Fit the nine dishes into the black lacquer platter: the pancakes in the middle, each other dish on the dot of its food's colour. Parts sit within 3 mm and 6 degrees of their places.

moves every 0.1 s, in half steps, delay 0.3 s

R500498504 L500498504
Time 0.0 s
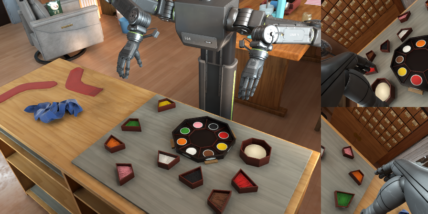C537 R459639499500600500444500417081t513490603i518589604m503590605r489590602l476588586e438586587 L565651470500600500556500583081t513510603i518411604m503410605r489410602l476412586e645624519

hold
Li501500500r500509501l500502501
Lm501500500r500536496l502520506
Li502500500m502500500r502554473l505545497
Lr502545457l506552474
Lr502522461l504534460
Lr501504479
Ll500501487
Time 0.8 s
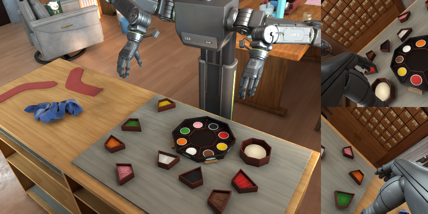C537 R459639499500600500444500417081t513490603i518589604m503590605r489590602l476588586e438586587 L565651470500600500556500583081t513510603i519411604m504410605r489445597l478433591e645624519

Li500501500r500499496l500499495
L502500500500498500500t500494501i500508501m500506500
L504506494500496500500t500490501m500510500
L515520473500486500500t500492501i500507501m500505500r500500499
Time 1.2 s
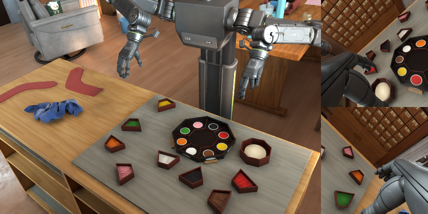C537 R459639499500600500444500417081t513490603i518589604m503590605r489590602l476588586e438586587 L565651470500600500556500583081t513511603i520411604m505410605r492467559l482467553e645624519

L530540449500474500500t500495500i500503500m500505500
L548564418500460500500t500496501i500503500m500502500
L561584391498450498500t500490501i500505500m500505500r500500498l500500498
L570596375498442498500t500498500i500501500m500501500r500500499l501500500
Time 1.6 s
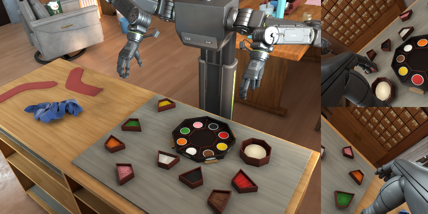C537 R459639499500600500444500417081t513490603i518589604m503590605r489590602l476588586e438586587 L566652468500600500553500585071t513502604i520419605m505418605r492466556l482467550e645624519

R498500502 L574600368498438498500t500502499i500499500r500500501
L570594377498442498500r500500501l500500501e452452450
L563582393496450498500e441440447
L548558420496462498500i500499500
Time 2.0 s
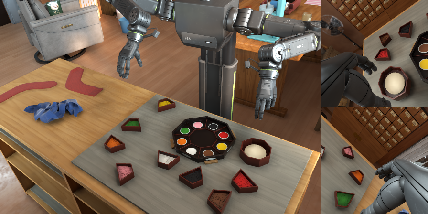C537 R459639499500600500444500417081t513490603i518589604m503590605r489590602l476588586e438586587 L575665451500600501528499596060t513495605i520423605m505422605r492466554l482467549e644623517

L534532450496474498500t500501500
L517512475
hold
L500498500498498500500
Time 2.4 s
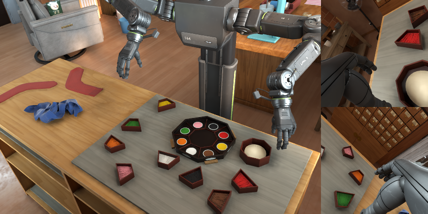C537 R458639499500600500444500417081t513490603i518589604m503590605r489590602l476588586e438586588 L587681431500600502498498600067t513500604i520421605m505421605r492466556l482467550e635615508

hold
hold
hold
hold
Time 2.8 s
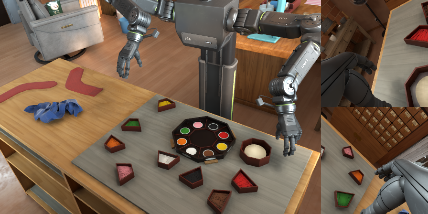C537 R459639499500600500444500417081t513490603i518589604m503590605r489590602l476588586e438586588 L589683428500600501492500600068t513501604i520421605m505421605r492466556l482467550e633613507

hold
L500496506
hold
L500496506
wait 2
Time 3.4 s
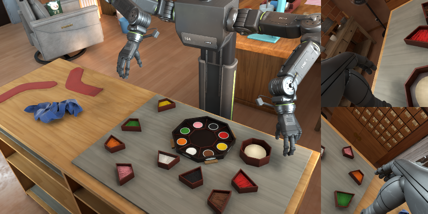C537 R458639499500600500444500417081t513490603i518589604m503590605r489590602l476588586e438586588 L589683428500600500491500600068t513501604i520421605m505421605r492466556l482467550e633613507

hold
B500500497
B501499489
B501499479
B502498468
B502498458
